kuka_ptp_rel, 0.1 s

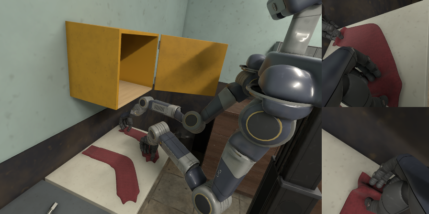R joints -21 46 49 51 -24 -49 -15, 676 -208 856, 2 0 -100, 100 -8 2, 24, tips 15 25 124, 21 63 125, 4 66 125, -12 63 122, -28 65 109. L joints -18 15 -15 86 18 -65 -23, 440 -64 855, 1 -2 -100, -60 80 -2, 34, tips 14 -15 124, 21 -65 125, 4 -65 125, -12 -63 122, -28 -65 109. Torso joints 661. Base. Camera 199 642 1428, 28 -88 -38, -93 -35 14

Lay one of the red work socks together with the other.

R: PTP_REL {A1 -0.24, A2 -0.24, A3 0.04, A4 0.44, A5 0.14, A6 -0.16, A7 -0.01}
R: GRIP(18.0)
R: SET_thumb({thumb_x -0.3, thumb_y 1.8, thumb_z 0.3})
R: SET_index({index_x 0.0, index_y -1.4, index_z 0.0})
R: SET_middle({middle_x 0.0, middle_y -1.2, middle_z 0.5})
R: SET_ring({ring_x 0.0, ring_y -1.9, ring_z 0.0})
R: SET_little({little_x 0.0, little_y -1.6, little_z 0.0})
L: PTP_REL {A1 -0.11, A2 0.24, A3 -0.04, A4 -0.27, A5 -0.02, A6 0.08, A7 0.14}
L: GRIP(29.2)
L: SET_index({index_x 0.0, index_y 1.4, index_z 0.0})
L: SET_middle({middle_x 0.0, middle_y 1.3, middle_z 0.5})
L: SET_ring({ring_x 0.0, ring_y 1.5, ring_z 0.0})
L: SET_little({little_x 0.0, little_y 1.6, little_z 0.0})
